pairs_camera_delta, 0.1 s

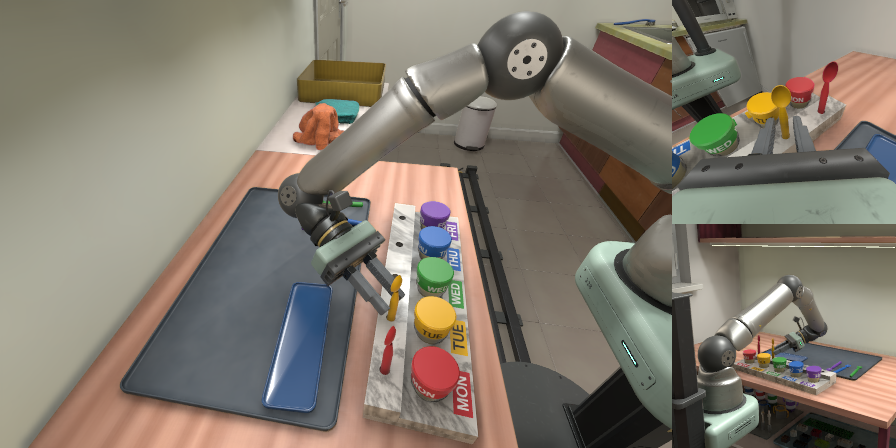R 80 114 510, 63 73 -29, -74 42 -53, 25. Base. Camera 491, 1 -77 -63

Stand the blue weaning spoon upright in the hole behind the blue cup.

position x=-3 y=-4 z=+2
